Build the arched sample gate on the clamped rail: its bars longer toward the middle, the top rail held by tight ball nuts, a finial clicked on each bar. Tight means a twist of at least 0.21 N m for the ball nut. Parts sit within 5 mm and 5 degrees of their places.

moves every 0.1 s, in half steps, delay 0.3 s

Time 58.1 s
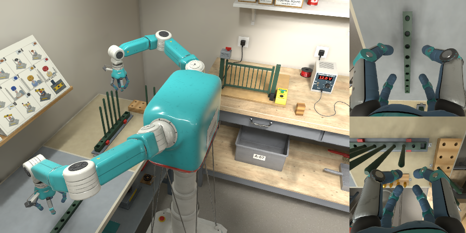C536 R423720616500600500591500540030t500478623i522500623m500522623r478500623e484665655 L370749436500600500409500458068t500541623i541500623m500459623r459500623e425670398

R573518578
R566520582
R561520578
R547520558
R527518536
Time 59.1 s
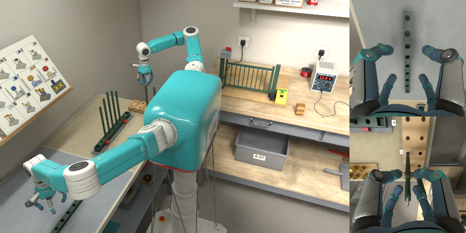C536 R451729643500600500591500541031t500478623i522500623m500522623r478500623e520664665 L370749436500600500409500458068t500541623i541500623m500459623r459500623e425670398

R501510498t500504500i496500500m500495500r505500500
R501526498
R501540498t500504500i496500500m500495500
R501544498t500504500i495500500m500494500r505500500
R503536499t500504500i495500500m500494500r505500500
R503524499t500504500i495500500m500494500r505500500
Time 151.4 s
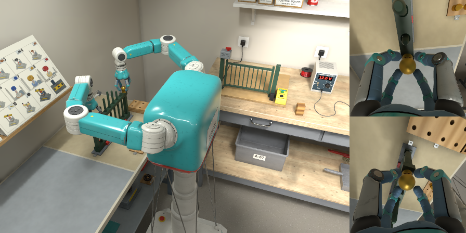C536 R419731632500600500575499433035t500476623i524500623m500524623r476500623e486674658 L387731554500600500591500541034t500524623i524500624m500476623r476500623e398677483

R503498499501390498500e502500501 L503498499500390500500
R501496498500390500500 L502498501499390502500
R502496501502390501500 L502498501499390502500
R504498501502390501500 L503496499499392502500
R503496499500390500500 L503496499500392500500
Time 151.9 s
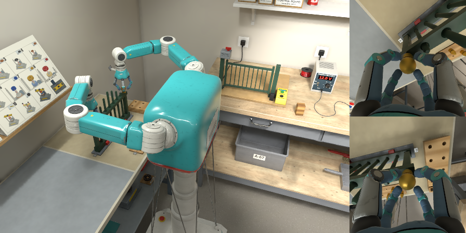C536 R419731632501600500596499529035t500476623i524500623m500525623r476500623e486675658 L387731554500600500512500599035t500524623i525500624m500476623r475500623e398676483

R501496498500390500500 L503496499500390500500
R501498498500392500500 L503498499499390502500
R502498501502390501500 L502496501499390502500
R502496501502390501500 L502496501500390500500
R503496499503390499500e500498500 L501498498500390500500
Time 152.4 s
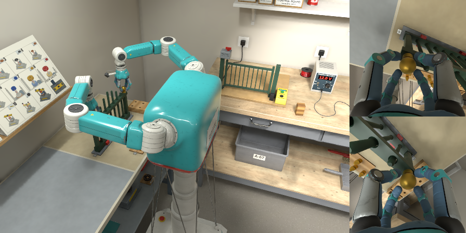C536 R419731632500600500515500599035t500476623i524500623m500525623r476500623e486676658 L387731554500600500416500554035t500524623i525500624m500476623r475500623e398674483

R503498499501390498500 L501498498497390501500
R501498498500390500500 L503496499497390501500
R503498499500390500500 L503498499499390502500
R503496499502390501500 L503496499499390502500
R503496499503390499500 L503496499500390500500
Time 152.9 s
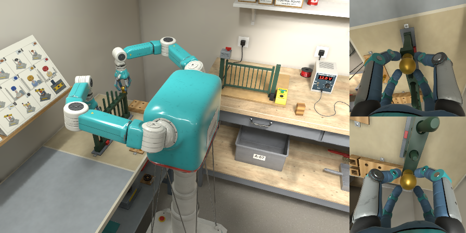C536 R419731632500600500430500572035t500476623i524500623m500525623r476500623e486677658 L387731554500600500406500466035t500524623i525500624m500476623r475500623e398673483

R503498499501416498500 L502498501500414500500
R501498498500458500500 L500498500500458500500
hold
hold
R502496501
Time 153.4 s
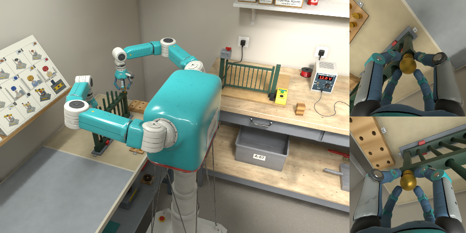C536 R419731632500600500401500485035t500476623i524500623m500525623r476500623e486678658 L387731554500600500474500403035t500524623i525500624m500476623r475500623e399671484

Rt500505500i496500500m500496500r504500500 Lt500494500i494500500m500505500r505500500
R502496501500504500500 L503498499500504500500
R503496499500508500500t500505499i496500500m500496500 L503498499500508500500t500494500i494500500m500505500r505500500
R503498499500510500500t500505500i495500500m500496500r504500500 L503496499500508500500t500494500i493500500m500505500r506500500
R503498499500530500500t500501500m500498500r502500500 L503496499500530500500t500499500i499500500m500501500r506500500
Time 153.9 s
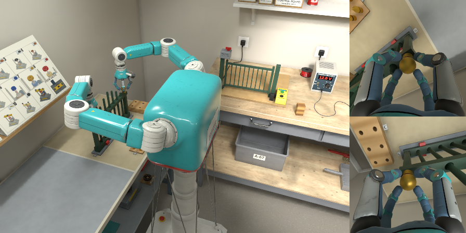C536 R419731632500600500402500480031t500478623i523500623m500523623r477500623e486678658 L387731554500600500478500403031t500522623i522500624m500477623r477500623e399671484

R503498499500570500500i495500500m500501500r499500500 L503498499502570501500t500495498i493500497m500506498r505500498
R501498498499598502500t500507497i491500496m500490496r509500496e502494501 L502498501502598501500t500489494i483500491m500516492r515500492
R501498498499608502500t500514493i482500490m500480490r519500491 L500498500500608500500t500485492i478500488m500521489r519500489
R502496501499610502500t500516492i479500487m500477488r523500488 L502498501500610500500t500486493i480500489m500520490
R502496501498610499500 L503496499500610500500
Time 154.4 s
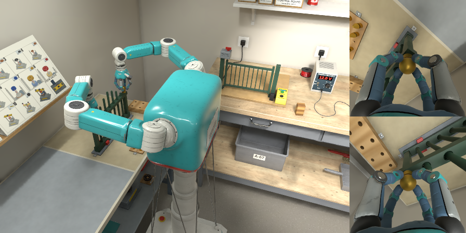C536 R419731632500600500402500518027t500481623i519500624m500522623r479500623e486678658 L387731554500600500444500417025t500518624i519500624m500480624r481500624e399671483

R503496499498610499500r522500488 L503496499501610498500
R503496499499610502500t500514492i479500488m500477488e499488497 L503496499501610498500
R503496499499610502500m500476487r523500487 L503496499502610501500
R503494499499608502500t500515492i478500487 L503496499502608501500
R502496501499610502500r524500487 L502496501500610500500t500486493i479500489m500521489r520500489
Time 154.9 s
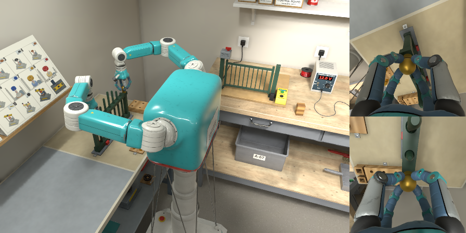C536 R419731632501600500464500593023t500484622i517500622m500520623r480500622e486677658 L387731554501600500400501505023t500517623i518500623m500481623r482500623e398673483

R502496501499610502500m500475486 L502496501501610498500
R503496499499610502500t500515491i477500486r525500486 L503496499501610498500t500485492i478500488m500522488r521500488
R503496499500608500500 L503496499502608501500
R503496499500608500500 L503496499502610501500i477500488
R503496499499610502500 L503496499501610498500i477500487m500523487r522500487
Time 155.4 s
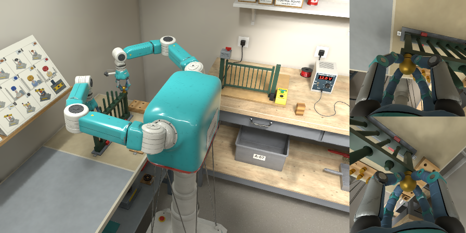C536 R419731632500600500560500580023t500484622i517500622m500520623r481500622e486675658 L387731554500600500451500587023t500517623i518500623m500481623r482500623e398676483

R503494499499610502500 L504496501501608498500t500484492i476500487r523500487
R503496499499610502500 L504496501501610498500m500524487
R501496498500608500500 L502496501503610499500t500483491i475500486m500525486r524500486
R503494497500610500500e498492499 L502496501503610499500t500483490i474499485m500526485r526499484
R504494495500610500500 L502496501503608499500
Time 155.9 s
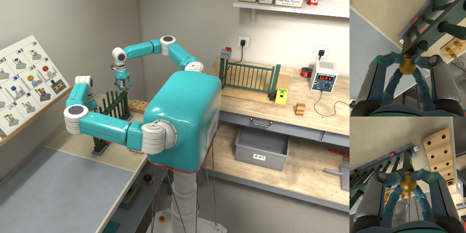C536 R419731632500600500600500492023t500484622i517500622m500520623r481500622e486675658 L387731554500600499548500588023t500517623i518500623m500481623r482500623e398677483

R502496494499608502500 L502496501503610499500r526499484
R503496499500496500500 L503496499500496500500
Rt500517491i477501486r523501487
hold
hold
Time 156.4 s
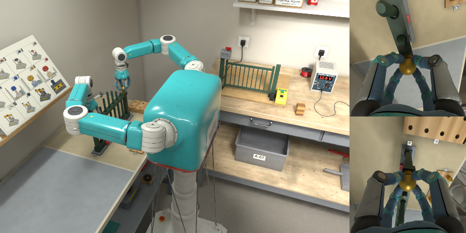C536 R419731632500600500554500416022t500483622i517500622m500519622r481500622e486674658 L387731554500600500599500515022t500517623i518500623m500481623r482500623e398677483

hold
L503496499500544500500
L501496498501590498500
L501494498501608498500
L501494498501604498500
R503496499500500500500 L503496499500460500500
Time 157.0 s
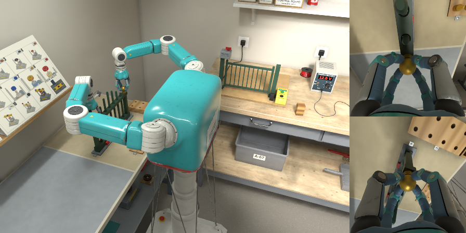C536 R418731632500600500571500429022t500483622i517500622m500519622r481500622e486674658 L387731554500600500597500525022t500517623i518500623m500481623r482500623e398677483

hold
Lt500484491i475499485r526499484
Li476499485r526499484
Li476499486r526499484
R503496499500504500500t500521487i471500480m501471481r530500481 L501496498500504500500t500479488i470499480m500533478r532499478
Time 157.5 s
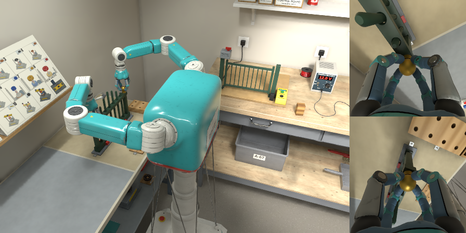C536 R418731632500600500571500429022t500483622i517500622m500519622r481500622e486674658 L387732554501600500600499498022t500516622i517500623m500480623r482500623e398677483

R503496499500516500500t500522486i470500479m501469479r531500479 L501496498500516500500t500478487i469499478m500534476r533499476
R503496499500522500500m501469479 L501496498502524501500i468498478r534499475
R503496499500526500500m501469479 L501494498502528501500i469498478r534498475
R503496499500526500500 L501494498500530500500i469498478r533498476
R503496499500526500500 L501494498500530500500i469498478m499535476r533498476
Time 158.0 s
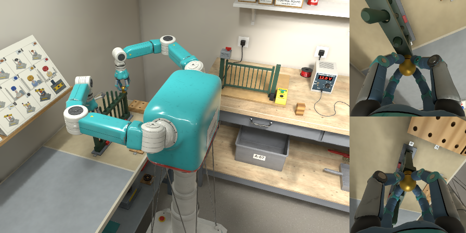C536 R418731632500600500567500426022t500483622i517500622m500519622r481500622e486674658 L387732554501600499600499497022t500516622i517500623m500480623r482500623e398677483

R503496497500522500500 L501494498502524501500i469498478m499535476r533498476
L501494498502514501500i469498478m499535476r533498476
Li469498478m499535476r533498476
L501494498500504500500i469498478m499535476r533498476
Li469498478m499535476r533498476
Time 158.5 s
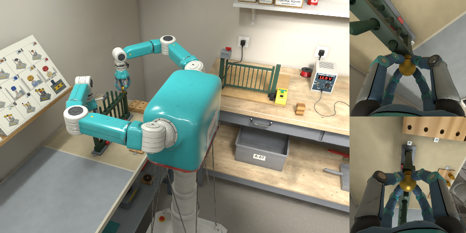C536 R418731632500600500549500413022t500483622i517500622m500519622r481500622e486674658 L387732554500600500596500474022t500516622i517500623m500480623r482500623e398678483

Li469498478m499535476r533498476
Rt500512494i483500491m501483491r517500491 Lt500489494i482498491m499520490r519499490
R503494499t500501500i499500500m500499500r501500500 Lt500500499i499500500m500501500r501500500
Rt500499500i501500500m500501500r499500500 L501492498t500501500i501500500m500499500r499500500
R503492497t500498500i503500500m500502500r498500500 L501492498t500502500i502500500m500498500r498500500
R503480497t500497499i503500499m500503499r497500499 L503478499t500503499i503500499m500497499r497500499
R503458499t500492500i509500500m500508500r492500500 L503456499t500508500i508500499m500493500r493500500
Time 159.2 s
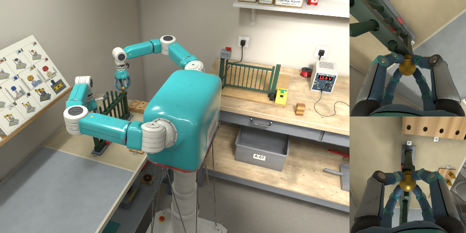C536 R418731633500600500548500412025t500482623i518500623m500520623r480500623e486674658 L387731554500600500596500472025t500518623i518500624m500479624r480500623e398678483

R511448493500496500500t500491500i509500500 L503442491t500513500i512500499m500490500r489500500
R526456482500488500500m500506501 L506442479t500510501i510500500m500492500r491500500
R545478465503472499500 L509454452
R564498447502454501500 L513472424r498500500
R576520439500444500500m500501500 L515482403
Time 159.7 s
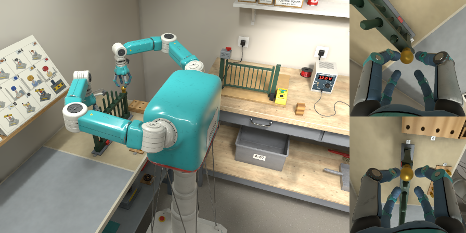C536 R420723631500600499550499413041t500473623i527500623m500527623r472500623e487671658 L387722553500600500596500471044t500529623i528500623m500471623r472500623e398674482

R576540439500440500500i501500501 L516484395
R569556440501440498500 L516486395
R561568444501440498500 L516486395
R556574448500440500500e497530501 L514486394500500500500
R553576449498440499500 L516486395
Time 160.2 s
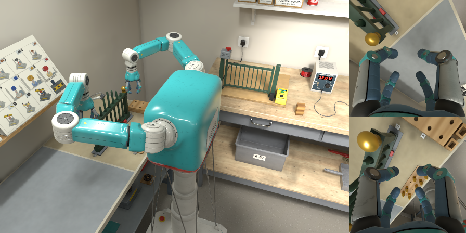C536 R438728617500600500584501445045t500471623i529500623m500529623r471500623e494671661 L390716530500600500596500471050t500532623i532500623m500468623r468500623e395670461

R554576447498440499500 L516486393
R555576450500440500500 L516484395
R555578450502440501500 L514486405
R553576449500440500500 L513490426e540484434
R543568458500452500500 L509494454
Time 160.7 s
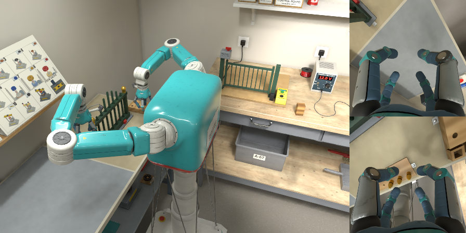C536 R452749603500600500600500498045t500471623i530500624m500529623r471500623e493680662 L395713501500600500596500471050t500532623i532500623m500468623r468500623e400668433

R529560474500470500500
R515542488500486500500 L500498496
R505518498 L500498500
hold
R501496498500500500500
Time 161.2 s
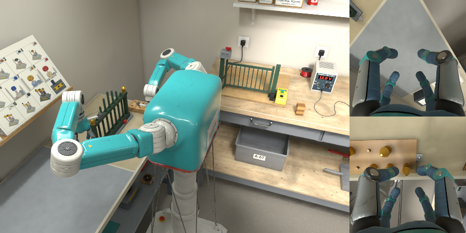C536 R464767593500600500592500540045t500471623i530500624m500529623r471500623e488695659 L397711488500600500596500471050t500532623i532500623m500468623r468500623e409665417

hold
R500498500
hold
R499500502 L500500500
R499500502
R499500502
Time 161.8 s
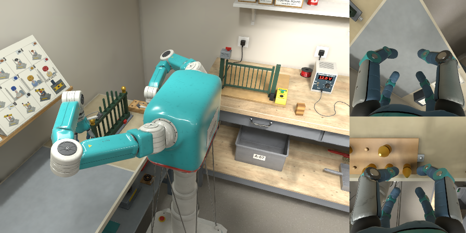C536 R464769593500600500591500541045t500471623i530500624m500529623r471500623e488697658 L397711488500600500596500471050t500532623i532500623m500468623r468500623e409665417

hold
hold
R501508496t500501500i497500499m500498500r501500500
R502520494t500504500i494500499m500495500r504500500
R501528496i494500500
R501532498t500504500m500495500r504500500e498518495
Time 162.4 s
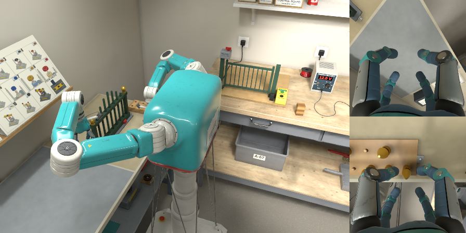C536 R463769593500600500591500541045t500471623i530500624m500529623r471500623e488698658 L396712488500600500596500471050t500532623i532500623m500468623r468500623e409666417

R501528498t500504500i496500500m500495500r504500500e496514494
R501518498t500504500i495500500m500495500r504500500
R503508499t500504500i495500500m500495500r504500500
Rt500504500i495500500m500495500r504500500
Rt500504501i495500500m500495500r504500501
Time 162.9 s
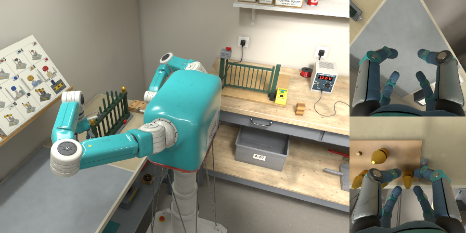C536 R463777592500600500591500541034t500476623i523500623m500523623r475500623e488702657 L396712488500600500596500471050t500532623i532500623m500468623r468500623e409666417

Rt500504501i495500500m500495500r504500501
Rt500504500i495500500m500495500r505500500
Rt500506500i494500500m500495500r506500500
Rt500506500i494500500m500494500r506500500
R500494500t500500499i499500500m500499500r506500500
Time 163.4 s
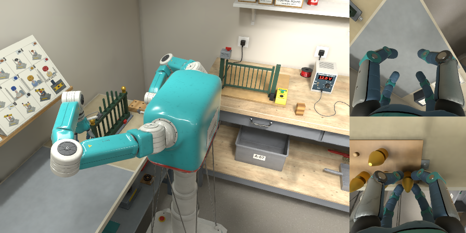C536 R463778592500600500591500540021t500482623i517500623m500517623r481500624e488703657 L396712488500600500596500471050t500532623i532500623m500468623r468500623e409666417

R500476500t500508495i487500493m500487493r513500493
R501456498t500517489i476500483m500476483r523500484
R503440499t500517490i475500483m500476484r523500484
R499430502t500516491i478500485m500479486r521500486
R488418510t500515492i479500487m500479487
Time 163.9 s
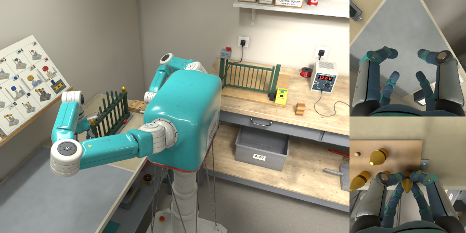C536 R463776592500600500591500540014t500485623i513500624m500513624r486500624e488701657 L396712488500600500596500471050t500532623i532500623m500468623r468500623e409666417

R473408520
R458410532r521500487e510426508
R447418540
R441420544
R442422547
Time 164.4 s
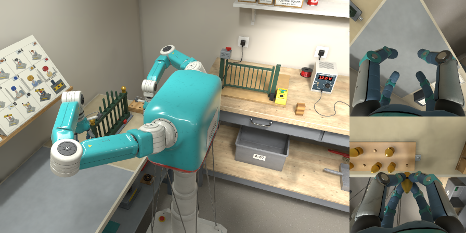C536 R459754595500600500591500541011t500487623i512500623m500511623r487500623e489684660 L396712488500600500596500471050t500532623i532500623m500468623r468500623e409665417

R440420546
R438422545
R432430545
R425442547
R417458546
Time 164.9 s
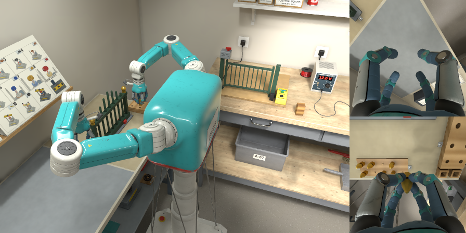C536 R444736606500600500591500540011t500487623i512500623m500511623r487500623e492674661 L396712488500600500596500471050t500532623i532500623m500468623r468500623e409665417

R414472543
R425486534t500516491i477500485m500478486r522500486
R444496524t500517490i476499484m500477484r524499484
R469498514t500518489i475499482m500475483r525499483
hold
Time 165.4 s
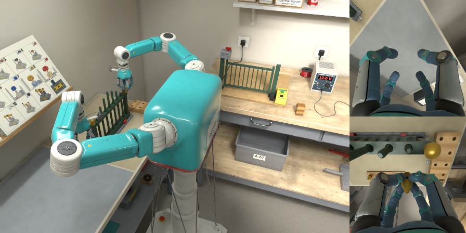C536 R423722619500600499591500541011t500487623i512500623m500511623r487500623e484670657 L396712488500600500596500471050t500532623i532500623m500468623r468500623e409665417

Rr525499483
Ri475499483r525499483
hold
hold
hold
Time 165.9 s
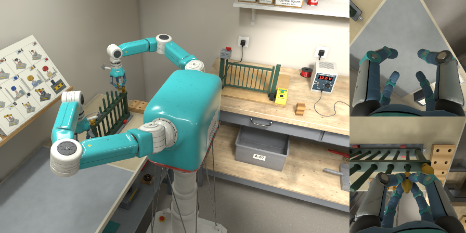C536 R415722622500600500591500541011t500487622i511500623m500511622r487500623e480671654 L396712488500600500596500471050t500532623i532500623m500468623r468500623e409665417

R505496498
hold
hold
hold
R500512500t500526481i465499469m500465470r535499469
R499526502t500533472i458499455m500459455r541499455
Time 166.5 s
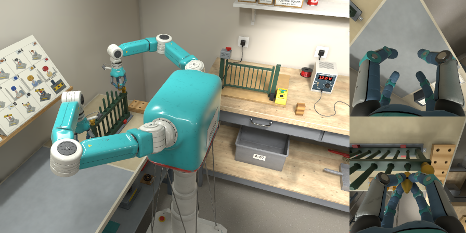C536 R415722622500600500591500541011t500487622i511500623m500511622r487500623e480671654 L396712488500600500596500471050t500532623i532500623m500468623r468500623e409665417

R501530503t500533471i458499453m500459454r542499454
R501528503
R502528501
R503526499
R503524499
R502526501t500533469i458499450m500458450r542499450e498506499
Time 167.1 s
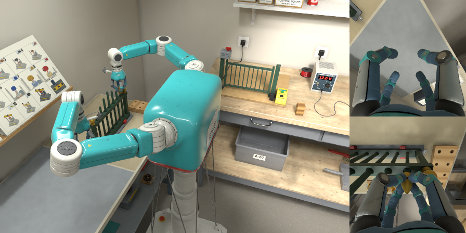C536 R415728623500600500591500541009t500488622i511500622m500511622r487500622e480674654 L396712488500600500596500471050t500532623i532500623m500468623r468500623e409665417

R502522501t500536464i457500442m500457442r544500444 L499498502
R501516503501500498500i457500443m500457443
R501508503
R504502501
hold
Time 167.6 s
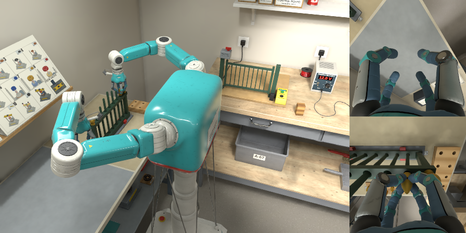C536 R415731622499600500591501541009t500488622i510500622m500510622r487500622e480674654 L397712487500600500596500471050t500532623i532500623m500468623r468500623e409666417

hold
hold
R502500501t500522485i470500476m500470476r530500477
Rt500501500i499500500m500499500r501500500
R502498501t500499500i501500500m500501500r499500500
R502494501t500498500i502500500m500502500r498500500
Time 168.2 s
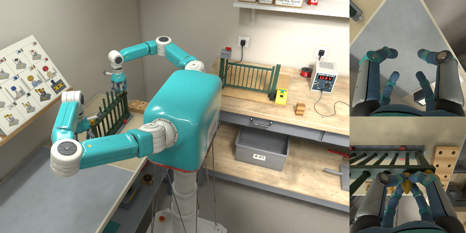C536 R415731622500600500591500541009t500488622i510500622m500510622r487500622e480674654 L396712488500600500596500471050t500532623i532500623m500468623r468500623e409666417

R503474499t500497499i503500499m500503499r497500499
R503452497t500492500i510500500m500510500r493500500
R512446492t500484500i518500500m500518500r485500500
R523456483t500488501i514500501m500514501r487500501
R545476465t500494501r492500501
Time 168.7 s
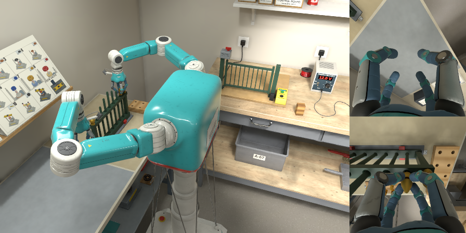C536 R415728622500600500591500541018t500483622i514500622m500514622r483500622e480672654 L396712488500600500596500471050t500532623i532500623m500468623r468500623e409666417

R562500448t500499500
R569524440
R565544439
R554562446
R547574449
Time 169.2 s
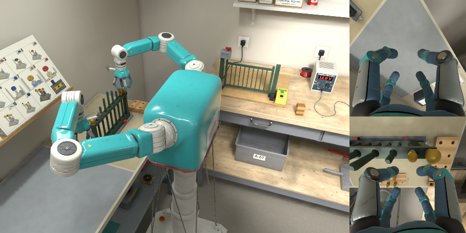C536 R424721615500600501591500541045t500470623i529500623m500529623r471500623e484669656 L396712488500600500596500471050t500532623i532500623m500468623r468500623e409665417

R542578451
R537580452e478540490
R539582453
R539582453
R538580454
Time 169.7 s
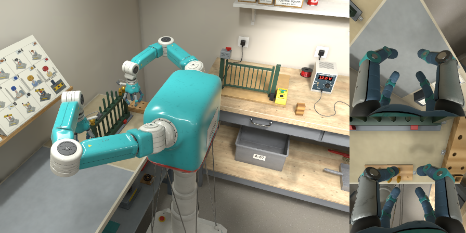C536 R438738601500600500591500541045t500470623i529500623m500529623r471500623e483677657 L396712488500600500596500471050t500532623i532500623m500468623r468500623e408666417

R535578458
R524568469
R515552482
R507528494
hold
